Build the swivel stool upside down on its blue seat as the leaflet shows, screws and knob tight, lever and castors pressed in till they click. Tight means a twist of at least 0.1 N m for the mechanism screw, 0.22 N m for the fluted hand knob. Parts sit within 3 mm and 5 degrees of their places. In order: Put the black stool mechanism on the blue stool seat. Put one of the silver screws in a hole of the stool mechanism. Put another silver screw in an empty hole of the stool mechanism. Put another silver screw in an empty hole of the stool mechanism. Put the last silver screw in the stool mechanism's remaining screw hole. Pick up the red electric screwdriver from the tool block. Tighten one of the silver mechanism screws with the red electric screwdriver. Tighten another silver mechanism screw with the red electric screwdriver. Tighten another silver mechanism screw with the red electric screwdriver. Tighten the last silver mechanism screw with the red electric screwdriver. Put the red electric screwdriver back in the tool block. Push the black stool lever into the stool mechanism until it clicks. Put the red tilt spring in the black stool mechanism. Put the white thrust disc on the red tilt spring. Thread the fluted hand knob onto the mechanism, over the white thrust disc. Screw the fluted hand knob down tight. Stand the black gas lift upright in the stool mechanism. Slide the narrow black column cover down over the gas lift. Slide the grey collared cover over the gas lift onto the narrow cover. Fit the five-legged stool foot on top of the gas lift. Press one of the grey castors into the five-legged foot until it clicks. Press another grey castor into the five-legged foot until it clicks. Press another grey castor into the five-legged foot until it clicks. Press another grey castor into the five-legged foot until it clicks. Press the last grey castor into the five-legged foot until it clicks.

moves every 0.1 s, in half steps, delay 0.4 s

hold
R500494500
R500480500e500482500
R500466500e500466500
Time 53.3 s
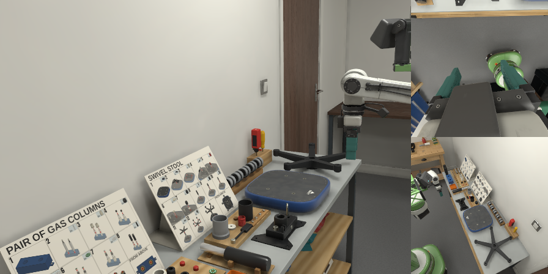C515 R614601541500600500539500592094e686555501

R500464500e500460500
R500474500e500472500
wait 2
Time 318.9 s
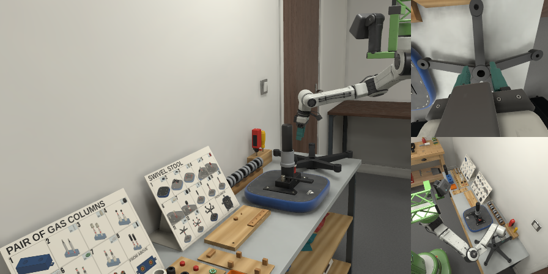C515 R622644753490599509545496589047e709571724

R507486499495506494500e492474507
R504488499493504495500e491480505
R503492497e493488504
R502494499499502498500
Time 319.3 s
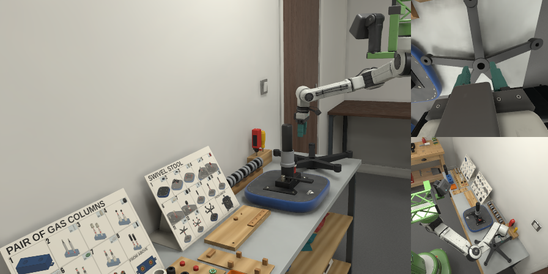C515 R624640753497600503551499586047e707563727

hold
hold
hold
hold
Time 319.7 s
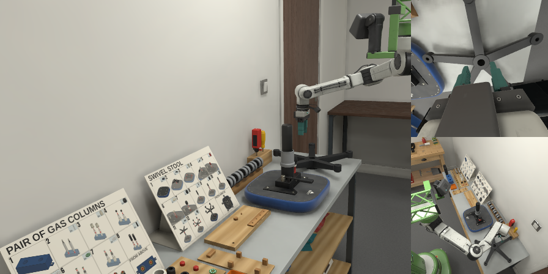C515 R625638752500600500553500585047e706560728

hold
R501498502
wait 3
R503542497
R505586496
R503608495e480554483
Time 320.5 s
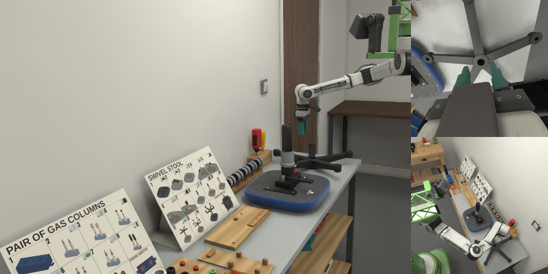C515 R625638753500600500554500584047e706560728

R502602496e479548481
R503596497e480548480
R503588495
R503564497
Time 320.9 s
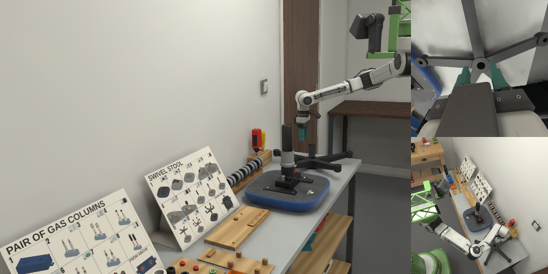C515 R626652752500600500554500584047e704568725

R500544497
R498534501
R500534500
R500532500
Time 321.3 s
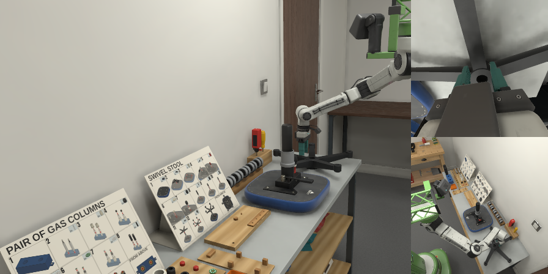C515 R626671751500600500554500584047e699577721

R502530499
R504522499
R505512496
R503504497
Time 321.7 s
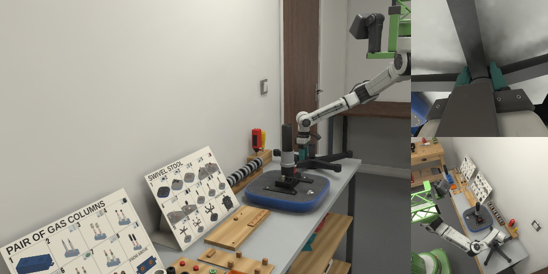C515 R626678751500600500553500585047e697581719

hold
R503502497500500500460
R503500497500500500460
R503500500500500500460
